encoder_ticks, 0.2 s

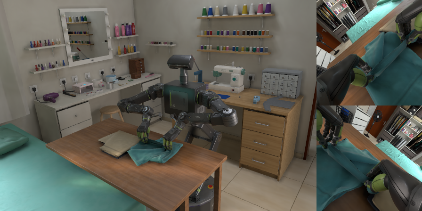R joints 61 47 -81 137 24 -76 78, 397 -76 822, 13 16 -98, 95 25 17, 0, tips 16 37 125, 22 50 126, 4 50 126, -12 47 122, -27 49 110. L joints 88 52 -105 138 36 -66 87, 389 105 830, 4 -13 -99, -96 26 -7, 0, tips 16 -38 124, 22 -54 127, 5 -52 126, -13 -47 122, -28 -49 110. Torso joints 322. Base. Camera 1533 998 1644, -72 -60 -34, -62 78 -5
2747,2587,1126,3612,2326,1184,2933,0,16,37,125,22,50,126,4,50,126,-12,47,122,-27,49,110,3051,2643,858,3619,2459,1301,3037,0,16,-38,124,22,-54,127,5,-52,126,-13,-47,122,-28,-49,110,322,0,0,2048

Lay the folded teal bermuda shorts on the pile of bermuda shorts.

2742,2589,1124,3616,2320,1183,2935,0,18,66,112,19,32,117,5,41,121,-12,47,122,-27,49,110,3047,2644,857,3623,2455,1299,3038,0,19,-65,111,19,-34,118,5,-43,121,-13,-48,122,-28,-49,109,322,0,0,2048
